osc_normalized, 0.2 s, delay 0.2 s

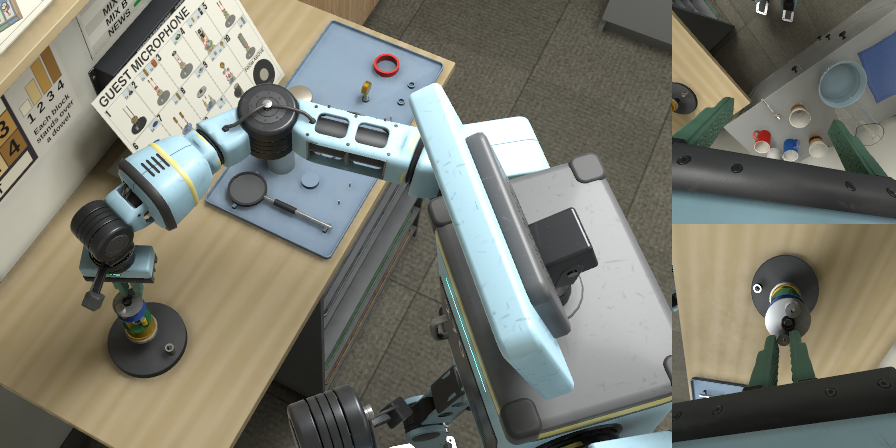R 580 -294 203, 0 -1 -100, 96 -27 1, 14. L 336 144 454, 0 0 -100, 0 100 0, 110. Base. Camera 388 359 1464, -12 -48 -87, -97 24 1

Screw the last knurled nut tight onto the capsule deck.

[-0.006, -0.003, 0.006, -0.020, 0.002, 0.189, 1.00, 0.000, 0.000, 0.000, 0.000, 0.000, 0.000, -1.00, 0.000, 0.000, 0.000]
